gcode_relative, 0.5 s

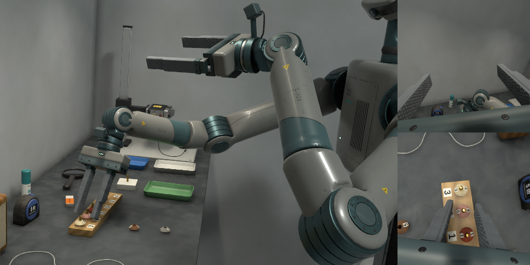R 810 38 37, 22 46 -86, 90 -43 0, 42. L 626 149 469, 82 -56 -7, -52 -79 32, 128. Camera 633 1134 523, -8 -97 -22, -99 6 9

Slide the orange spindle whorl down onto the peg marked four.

T1 G91 G1 X-0.1 Y0.2 Z13.2 A0.0 B0.0 C0.0 S41.6
